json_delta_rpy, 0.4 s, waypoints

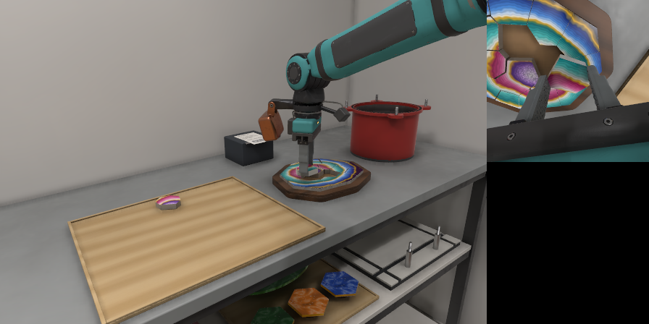R 554 -55 66, 0 1 -100, -49 87 1, 49. Camera 23 556 359, 74 -58 -33, -63 -78 -4

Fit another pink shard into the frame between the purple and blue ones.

{"arm": {"position": {"x": -12.5, "y": -73.8, "z": -7.7}, "rotation": {"roll": -0.7, "pitch": 0.1, "yaw": 15.2}, "grip": 0.36}}
